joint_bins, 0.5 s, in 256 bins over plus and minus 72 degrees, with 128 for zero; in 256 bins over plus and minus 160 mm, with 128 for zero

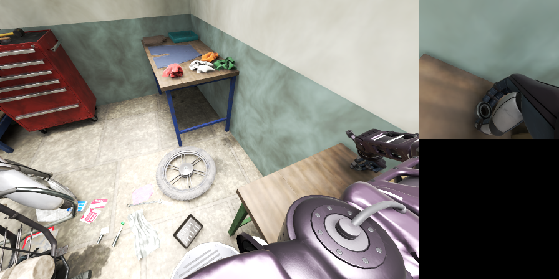R joints 76 101 -123 62 71 -49 102, 107 -743 12, 0 0 -100, -50 -86 0, 28, tips 13 16 105, 20 57 105, 5 56 105, -8 34 55, -18 33 50. Torso joints 657. Base. Head -29 49. Camera 118 -41 556, 58 -31 -75, -48 -88 0

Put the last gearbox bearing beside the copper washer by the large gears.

128 130 132 131 125 125 127 26 131 153 116 127 117 123 127 117 122 128 128 125 129 128 127 128 128 128 128 128 128
